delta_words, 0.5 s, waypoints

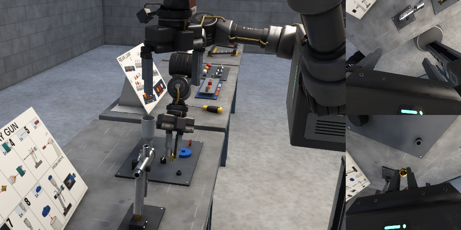R 8 529 1032, -10 88 -46, 91 26 31, 18. L 5 216 741, 0 100 0, 82 0 57, 110. Base. Camera 624, 1 36 93, 100 -2 0

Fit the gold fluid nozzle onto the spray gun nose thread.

R left 28 up 33 near 42 tipnear 33 ccw 3 tipleft 9 close 18 L right 0 B500500500
